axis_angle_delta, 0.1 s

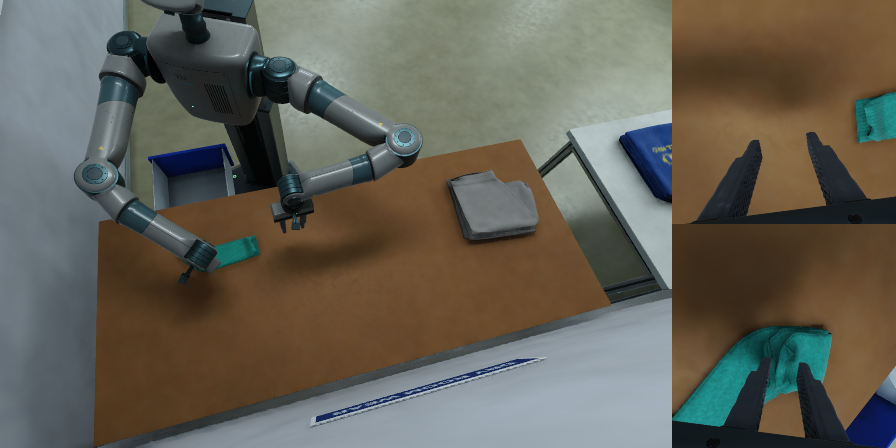R 576 22 868, -19 -40 -90, -39 -81 44, 32. L 429 337 943, 4 -6 -100, 49 -87 7, 54. Base. Camera 847 528 2034, -39 -4 -92, -18 98 4

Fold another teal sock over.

right position: -0.6 -1.1 2.6; rotation: 0.91 -0.42 -0.04 9.7; gripper: 4.0
left position: 0.0 0.0 0.0; rotation: 0.96 -0.27 -0.02 0.1
